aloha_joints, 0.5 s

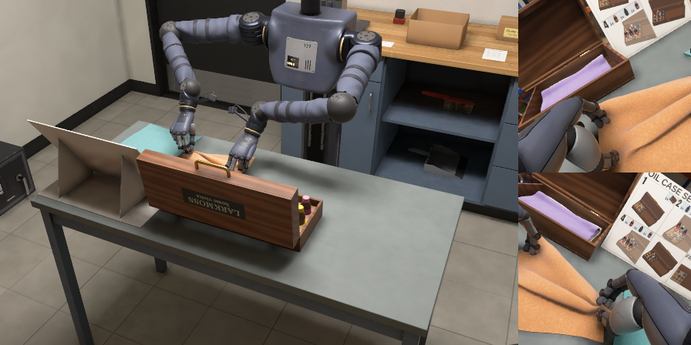R joints 73 74 -100 122 -143 42 -109, 477 -262 841, 3 18 -98, 100 7 4, 2, tips 16 41 122, 24 58 124, 7 58 124, -10 43 56, -22 42 51. L joints 79 11 -109 105 32 -75 115, 482 -68 818, 4 -18 -98, -100 -4 -3, 44, tips 15 -17 124, 23 -76 126, 6 -76 125, -10 -40 66, -21 -39 59. Torso joints 670. Base. Camera 1839 814 1885, -72 -42 -56, -49 87 -1
[1.371, 0.200, -1.895, 1.824, 0.552, -1.312, 2.000, 0.46, 0.015, -0.017, 0.124, 0.023, -0.076, 0.126, 0.006, -0.076, 0.125, -0.010, -0.040, 0.066, -0.021, -0.039, 0.059, 1.278, 1.286, -1.747, 2.132, -2.499, 0.726, -1.896, 0.02, 0.016, 0.041, 0.122, 0.024, 0.058, 0.124, 0.007, 0.058, 0.124, -0.010, 0.043, 0.056, -0.022, 0.042, 0.051, 0.670, 0.000, 0.000, 0.000]

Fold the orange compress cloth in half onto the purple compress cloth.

[1.368, 0.199, -1.897, 1.823, 0.548, -1.312, 2.002, 0.09, 0.016, -0.039, 0.120, 0.022, -0.063, 0.124, 0.006, -0.064, 0.122, -0.010, -0.040, 0.061, -0.020, -0.040, 0.055, 1.278, 1.286, -1.747, 2.132, -2.499, 0.726, -1.897, 0.00, 0.017, 0.053, 0.117, 0.022, 0.052, 0.122, 0.006, 0.052, 0.121, -0.011, 0.043, 0.057, -0.022, 0.042, 0.051, 0.670, 0.000, 0.000, 0.000]
